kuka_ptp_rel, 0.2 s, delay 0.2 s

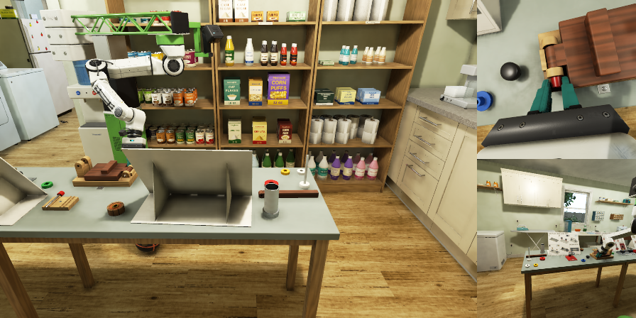R joints 140 91 -120 117 -135 47 68, 372 -449 49, 18 -48 -86, -93 -36 0, 24. Torso joints 420. Base. Camera 1252 -1297 601, -35 83 -43, 92 38 -1

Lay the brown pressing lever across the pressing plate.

PTP_REL {A1 1.86, A2 3.92, A3 2.40, A4 3.91, A5 3.46, A6 0.74, A7 -0.08}
